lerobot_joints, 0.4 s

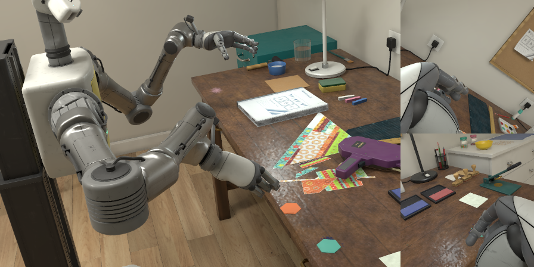R joints 18 92 -18 144 -143 79 -40, 485 -358 881, 56 32 -76, 50 -87 0, 20, tips 15 25 127, 17 77 128, 7 47 78, -11 44 69. L joints 22 38 7 133 51 -69 86, 619 247 1034, 34 -88 -32, -94 -35 -1, 104, tips 9 10 133, 25 -112 135, 6 -113 135, -11 -113 131. Torso joints 591. Camera 174 -1373 1543, 15 89 -43, 97 -22 -12
{"right_j1.pos": 17.5, "right_j2.pos": 91.6, "right_j3.pos": -18.3, "right_j4.pos": 143.9, "right_j5.pos": -142.6, "right_j6.pos": 78.9, "right_j7.pos": -40.3, "right_grip.pos": 19, "right_thumb_x.pos": 15.1, "right_thumb_y.pos": 25.4, "right_thumb_z.pos": 126.6, "right_index_x.pos": 17.1, "right_index_y.pos": 76.5, "right_index_z.pos": 127.9, "right_middle_x.pos": 6.5, "right_middle_y.pos": 47.1, "right_middle_z.pos": 77.6, "right_ring_x.pos": -11.0, "right_ring_y.pos": 43.8, "right_ring_z.pos": 68.7, "left_j1.pos": 22.1, "left_j2.pos": 37.5, "left_j3.pos": 6.6, "left_j4.pos": 132.9, "left_j5.pos": 51.3, "left_j6.pos": -69.0, "left_j7.pos": 86.4, "left_grip.pos": 100, "left_thumb_x.pos": 8.8, "left_thumb_y.pos": 9.9, "left_thumb_z.pos": 133.1, "left_index_x.pos": 24.9, "left_index_y.pos": -112.5, "left_index_z.pos": 134.8, "left_middle_x.pos": 6.5, "left_middle_y.pos": -112.5, "left_middle_z.pos": 135.3, "left_ring_x.pos": -11.4, "left_ring_y.pos": -113.3, "left_ring_z.pos": 131.3, "t1.pos": 590.8}

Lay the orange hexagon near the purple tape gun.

{"right_j1.pos": 18.6, "right_j2.pos": 85.5, "right_j3.pos": -23.2, "right_j4.pos": 142.1, "right_j5.pos": -146.0, "right_j6.pos": 81.0, "right_j7.pos": -45.8, "right_grip.pos": 35, "right_thumb_x.pos": 13.1, "right_thumb_y.pos": 14.4, "right_thumb_z.pos": 127.6, "right_index_x.pos": 16.1, "right_index_y.pos": 87.5, "right_index_z.pos": 128.9, "right_middle_x.pos": 6.5, "right_middle_y.pos": 47.1, "right_middle_z.pos": 80.6, "right_ring_x.pos": -11.0, "right_ring_y.pos": 43.8, "right_ring_z.pos": 71.7, "left_j1.pos": 22.1, "left_j2.pos": 37.5, "left_j3.pos": 6.6, "left_j4.pos": 132.9, "left_j5.pos": 51.3, "left_j6.pos": -69.0, "left_j7.pos": 86.4, "left_grip.pos": 100, "left_thumb_x.pos": 8.8, "left_thumb_y.pos": 9.9, "left_thumb_z.pos": 133.1, "left_index_x.pos": 24.9, "left_index_y.pos": -112.5, "left_index_z.pos": 134.8, "left_middle_x.pos": 6.5, "left_middle_y.pos": -112.5, "left_middle_z.pos": 135.3, "left_ring_x.pos": -11.4, "left_ring_y.pos": -113.3, "left_ring_z.pos": 131.3, "t1.pos": 590.9}
